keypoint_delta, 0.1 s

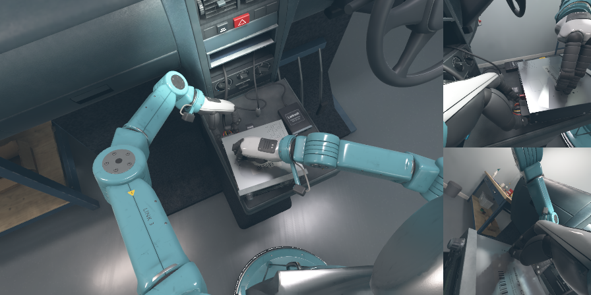R 1 740 270, -38 92 13, -87 -40 28, 0, tips 14 48 122, 21 51 126, 7 50 125. L -30 780 355, 23 83 -51, -86 -7 -50, 19, tips 8 -19 124, 16 -60 127, 5 -45 101. Base. Camera 804, -7 93 37, 100 7 0

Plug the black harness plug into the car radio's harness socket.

R498516502505502497505503497t505524487i498479489m498490495 L498506500514499506488497491t510462488i506535482m500495507 B500500500
